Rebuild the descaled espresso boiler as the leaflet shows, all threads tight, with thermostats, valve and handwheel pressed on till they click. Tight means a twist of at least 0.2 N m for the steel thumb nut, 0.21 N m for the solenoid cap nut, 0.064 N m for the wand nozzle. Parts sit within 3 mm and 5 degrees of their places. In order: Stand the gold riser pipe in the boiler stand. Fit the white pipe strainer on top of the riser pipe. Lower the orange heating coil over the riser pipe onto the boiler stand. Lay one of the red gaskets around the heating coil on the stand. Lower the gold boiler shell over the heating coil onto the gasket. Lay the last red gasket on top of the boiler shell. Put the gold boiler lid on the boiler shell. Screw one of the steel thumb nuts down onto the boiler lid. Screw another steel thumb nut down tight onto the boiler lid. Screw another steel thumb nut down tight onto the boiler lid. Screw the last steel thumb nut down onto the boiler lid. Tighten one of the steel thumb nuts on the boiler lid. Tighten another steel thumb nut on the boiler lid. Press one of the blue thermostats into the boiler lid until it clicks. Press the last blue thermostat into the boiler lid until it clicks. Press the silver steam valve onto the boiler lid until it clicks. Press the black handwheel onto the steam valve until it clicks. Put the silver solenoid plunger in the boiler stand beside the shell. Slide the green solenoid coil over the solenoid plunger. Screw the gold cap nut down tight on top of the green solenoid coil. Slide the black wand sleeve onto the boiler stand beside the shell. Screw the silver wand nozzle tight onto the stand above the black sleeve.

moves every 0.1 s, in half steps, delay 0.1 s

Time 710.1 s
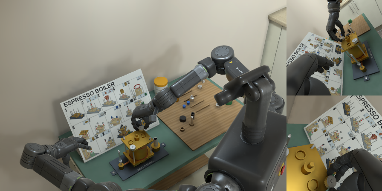C541 R484781515496600501407496535017t508530623i526564626m505561625r490543556l478542551e574718548 L423767464519596521439528426096t515512623i521394624m504394625r487393622l472396602e460733397

Rt507492501i498505499m501509500r500498506l501498505
Rt506495501m501506500r500499505l500499504
Rt503500501i499500500m501501501r500499503l500499503
Rr500498503l501498503
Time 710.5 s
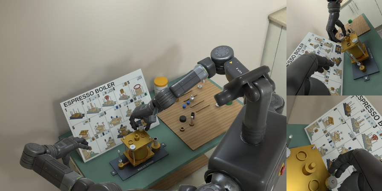C541 R484781515496600501406496535033t514523624i524570625m506570625r490541561l478540555e574718548 L423767464519596521439528426096t515512623i521394624m504394625r487393622l472396602e460733397

Rt501500500i500501500m500501500r500498504
R503486499m500501500r500499503l501499502
R503468499t500499500r500500502l500500501
R516456509500498500500r500501501l500501501
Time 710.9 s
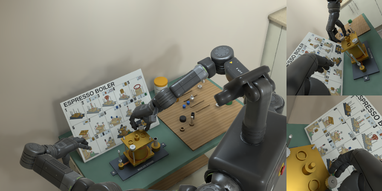C541 R484781515497600501406496535033t515523624i524570625m506571625r490539564l479538558e574718548 L423767464519596521439528426096t515512623i521394624m504394625r487393622l472396602e460733397

R537454523500496500500r500501501
R561476539498494499500l500501501
R579504552498492499500r500500501e596496518
R589528558501492498500
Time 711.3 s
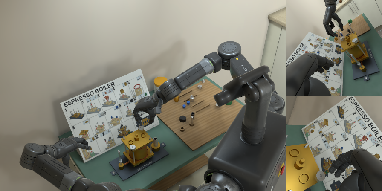C541 R490773519497600501406496533033t515523624i524571625m506571625r490540566l479539559e583715551 L422767464519596521439528426096t515512623i521394624m504394625r487393622l472396602e460733397

R591532559501492498500
R589534558499490497500
R587532557498490499500
R587532557500492500500
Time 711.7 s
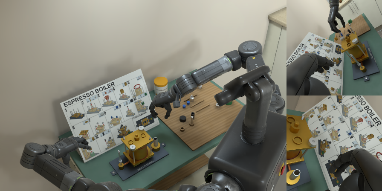C541 R508780532498600501404498527033t515523624i524571625m506571625r490540566l479539559e606717552 L423767464519596521439528426096t515512623i521394624m504394625r487393622l472396602e460733397

R587532557500492500500
R588532559501492498500
R587530557501490498500
R587532557501490498500
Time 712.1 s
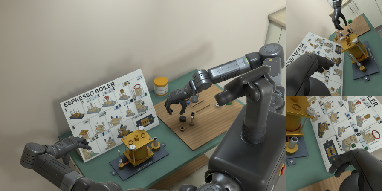C541 R526787544498600500402498521033t515523624i524571625m506571625r490540566l479539559e627719548 L423767464519596521439528426096t515512623i521394624m504394625r487393622l472396602e460733397

R587532557501492498500
R589532558499492497500
R587530557500490500500
R588532559500490500500
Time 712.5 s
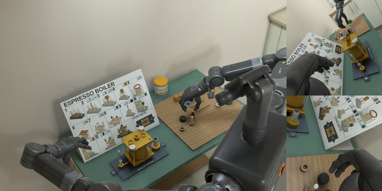C541 R545794556499600500401499515033t515523624i524571625m506571625r490540566l479539559e641719541 L423767464519596521439528426096t515512623i521394624m504394625r487393622l472396602e460733397

R588532559501490498500
R587530557501490498500e527504481 Le501500498
R588530555501490498500e522506482
R582528554500490500500e511504488
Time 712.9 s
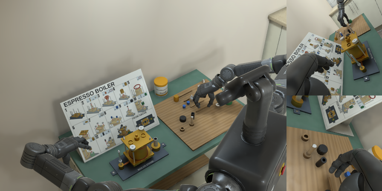C541 R563801569500600500400500508033t515523624i524571625m506571625r490540566l479539559e649718536 L423767464519596521439528426096t515512623i521394624m504394625r487393622l472396602e460733397

R580528550500490500500e503504495
R561520539e500504500
R541514525501496498500e497504501
R523506513
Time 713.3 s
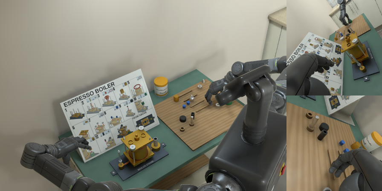C541 R579807579499600500400499503033t515523624i524571625m506571625r490540566l479539559e651719535 L423767464519596521439528426096t515512623i521394624m504394625r487393622l472396602e460733397

hold
R500498500
hold
hold
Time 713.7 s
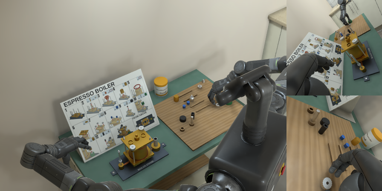C541 R582808581500600500400500502033t515523624i524571625m506571625r490540566l479539559e650720535 L423767464519596521439528426096t515512623i521394624m504394625r487393622l472396602e460733397

hold
hold
R500494496
hold
R499496497
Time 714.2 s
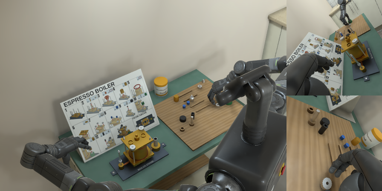C541 R582808581500600500400500502033t515523624i524571625m506571625r490540566l479539559e650720535 L423767464519596521439528426096t515512623i521394624m504394625r487393622l472396602e460733397

R499498497
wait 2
R502508497500498500500
R502518497
R502522497
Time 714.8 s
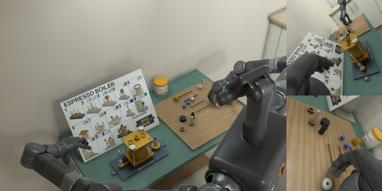C541 R582809581500600500400500501033t515523624i524571625m506571625r490540566l479539559e650720535 L423767464519596521439528426096t515512623i521394624m504394625r487393622l472396602e460733397

R502518497
R501510498
hold
hold
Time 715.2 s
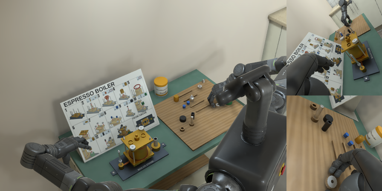C541 R582813581500600500400500501033t515523624i524571625m506571625r490540566l479539559e648720537 L423767464519596521439528426096t515512623i521394624m504394625r487393622l472396602e460733397

hold
Rt500505500i500496500m500495500
hold
Rt500505500i500496500m500495500
Rt500504500i500496500m500495500
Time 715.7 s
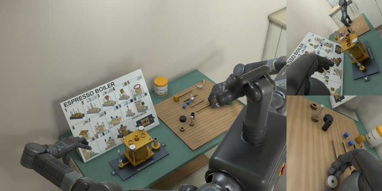C541 R582813581500600500400500501025t515527624i524568625m506567625r490540566l479539559e648720537 L423767464519596521439528426096t515512623i521394624m504394625r487393622l472396602e460733397

Rt500504500i500496500m500495500
Rt500504500i500496500m500494500
Rt500499500i500496501m500500499
Ri499496500
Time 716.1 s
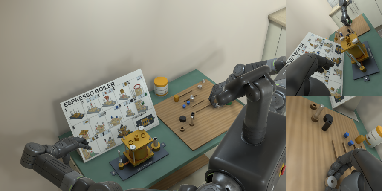C541 R582813581500600500400500501019t515529625i524563625m506563626r490540566l479539559e648720537 L423767464519596521439528426096t515512623i521394624m504394625r487393622l472396602e460733397

Rt500505499i499500500m500497499
Rt501511498i499499499m500494499r500500498l500500499
Rt501509498i500500499m500495499r500500497l501500497
Rt501508498i500498499r500500497
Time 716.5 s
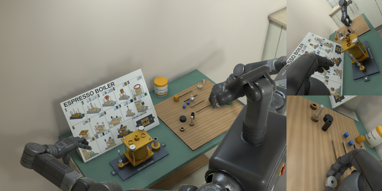C541 R582813581500600500400500501018t515530625i524563626m506562626r490540565l478539559e648720537 L423767464519596521439528426096t515512623i521394624m504394625r487393622l472396602e460733397

R499490497t500508498i500497499m500495498r500500497l501501497
R499478497m500494498r500500497
R499468497r500500497l500500498
R501466498t500508498i499497499r500500497l500500498
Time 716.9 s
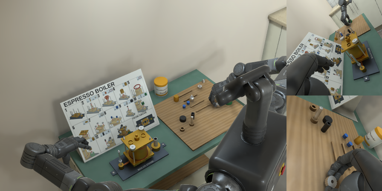C541 R582810581500600500400500501018t515530625i524563625m507562626r490540561l479540555e649720536 L423767464519596521439528426096t515512623i521394624m504394625r487393622l472396602e460733397

R502474497t500509498l500500498
Rr500501498l500501498
hold
Rr500501498l500501499
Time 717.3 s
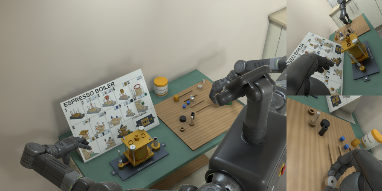C541 R582807581500600500400500501018t515530625i524563625m507562626r490541558l479541552e651720535 L423767464519596521439528426096t515512623i521394624m504394625r487393622l472396602e460733397

Rl500501499
R499494497
R491484492r499501499
R479472484
R456468468
R434468453
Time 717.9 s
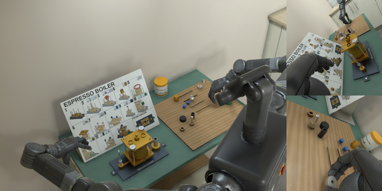C541 R580804579500600500400500501018t515530625i524563625m507562626r490542557l478542552e652719534 L423767464519596521439528426096t515512623i521394624m504394625r487393622l472396602e460733397

R416468441
R411468438
R409468437
R409470437
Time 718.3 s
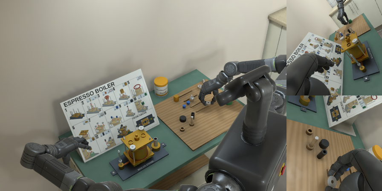C541 R564798569500600500400500501018t515530625i524563625m507562626r490542557l478542551e649718536 L423767464519596521439528426096t515512623i521394624m504394625r487393622l472396602e460733397

R411470438
R411470438t499509497m499493497r500501500
R409470437
R410470435e436496535
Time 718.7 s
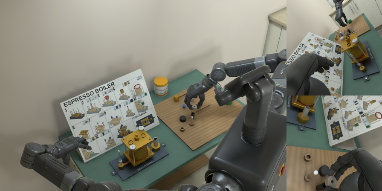C541 R546793557500600500400500501018t515530625i524563625m506562626r490542557l478542551e641719541 L423767464519596521439528426096t515512623i521394624m504394625r487393622l472396602e460733397

R411468438e428490533
R411468438
R412470436
R412470436r500501499
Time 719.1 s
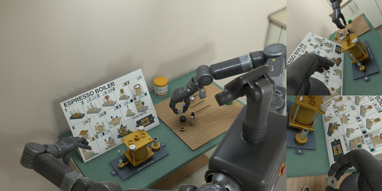C541 R527787544500600500400500501018t515530624i524563625m506562625r490542557l478542552e626718548 L423767464519596521439528426096t515512623i521394624m504394625r487393622l472396602e460733397

R410470435502500501500l500500499
R413470439t500510498m500493497e403488514
R413470439e399484507
R411470438e394484500
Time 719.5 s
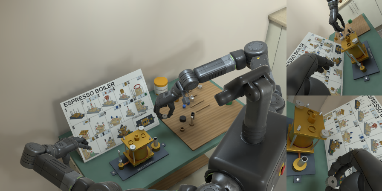C541 R508781531500600500400500501018t515530624i524563625m506562625r490543556l478542551e607716552 L423767464519596521439528426096t515512623i521394624m504394625r487393622l472396602e460733397

R411470438
R411468438
R413470439
R412470436e397486471
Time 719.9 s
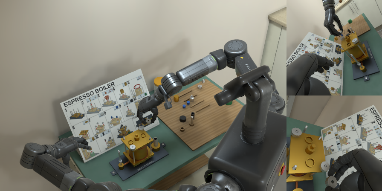C541 R490776519500600500400500501018t515530625i524563625m506562625r490543556l478542551e585714551 L423767464519596521439528426096t515512623i521394624m504394625r487393622l472396602e460733397

R414470437e402482465
R416474441
R431494452
R454518467
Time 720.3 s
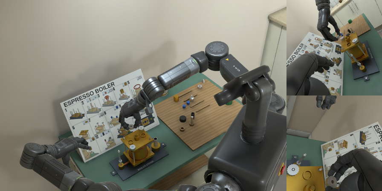C541 R471770506500600501400500501018t515530625i524563625m506562625r490543556l478542551e564711544 L422767464519596521439528426096t515512623i521394624m504394625r487393622l472396602e460733397

R478526483
R494522494
R502516501
R503512502
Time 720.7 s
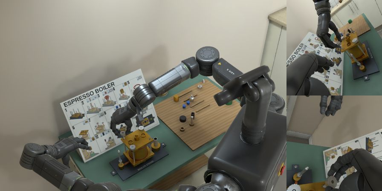C541 R464774502500600501400500501018t515530625i524563625m506562625r490543556l478542551e557713540 L422767464519596521439528426096t515512623i521394624m504394625r487393622l472396602e460733397

R504506500
hold
R503498499
hold
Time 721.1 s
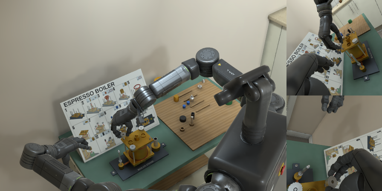C541 R465776502500600501400500501018t515530625i524563625m506562625r490543556l478542551e557715540 L422767464519596521439528426096t515512623i521394624m504394625r487393622l472396602e460733397

hold
hold
hold
R503498502500502500500
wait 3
R503498499504500500500
R503500499508500498500m500492496
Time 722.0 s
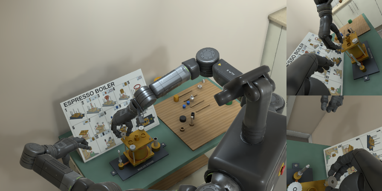C541 R465777502500600501400500502018t515530625i524563625m506562625r490543556l478542551e557715541 L422767464519596521439528426096t515512623i521394624m504394625r487393622l472396602e460733397

R503506499
R503512499
R503516499
R503514499
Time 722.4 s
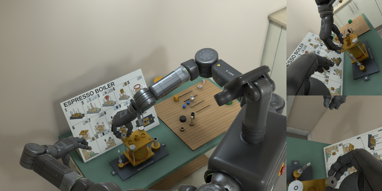C541 R465779502501600504400501502018t515530625i524563625m506561625r490543556l478542551e556715540 L422767464519596521439528426096t515512623i521394624m504394625r487393622l472396602e460733397

hold
hold
R503498499
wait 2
R503498499500506500500t500515496i500495499m499490496e495494497
